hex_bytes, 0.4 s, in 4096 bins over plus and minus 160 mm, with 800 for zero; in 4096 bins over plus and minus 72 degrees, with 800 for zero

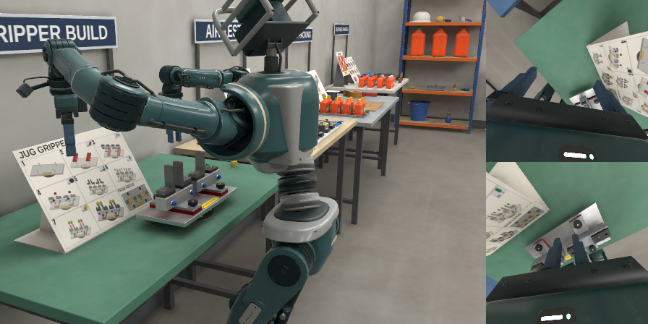R -228 355 1560, 2 100 -2, 70 0 71, 22. L -403 263 1087, 0 100 0, -36 0 93, 110. Base. Camera 578, 0 27 96, 100 0 0

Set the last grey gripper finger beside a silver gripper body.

86A7DD8277CC76D8C4A83800800800800800800000800800800
